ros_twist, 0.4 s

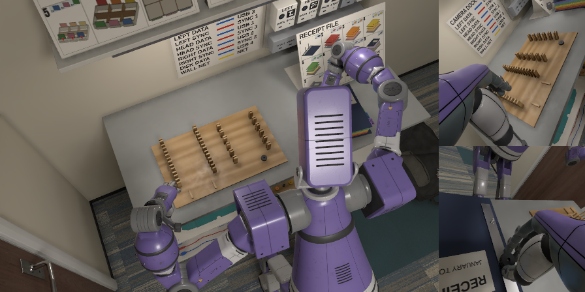R 526 -300 89, 0 -1 -100, -69 72 -1, 14, tips 14 32 124, 24 63 125, 6 60 125, -11 43 56. L 241 421 255, 0 0 -100, -86 50 0, 96, tips 15 12 123, 21 -106 124, 4 -106 125, -13 -107 122. Base. Camera -198 367 1432, 45 -12 -89, -32 -95 -4

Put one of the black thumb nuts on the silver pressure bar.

right_twist: {linear: {x: 0.002, y: -0.005, z: -0.001}, angular: {x: 0.00, y: 0.00, z: -1.98}}
right_gripper: {position: 0.000}
right_thumb: {thumb_x: 0.000, thumb_y: 0.003, thumb_z: 0.000}
right_index: {index_x: -0.002, index_y: -0.003, index_z: -0.001}
right_middle: {middle_x: 0.000, middle_y: -0.003, middle_z: -0.001}
right_ring: {ring_x: 0.000, ring_y: 0.000, ring_z: 0.000}
left_twist: {linear: {x: 0.000, y: 0.000, z: 0.000}, angular: {x: 0.00, y: 0.00, z: 0.00}}
left_gripper: {position: 0.096}
left_thumb: {thumb_x: 0.000, thumb_y: 0.000, thumb_z: 0.000}
left_index: {index_x: 0.000, index_y: 0.000, index_z: 0.000}
left_middle: {middle_x: 0.000, middle_y: 0.000, middle_z: 0.000}
left_ring: {ring_x: 0.000, ring_y: 0.000, ring_z: 0.000}
cmd_vel: {linear: {x: 0.000, y: 0.000}, angular: {z: 0.000}}
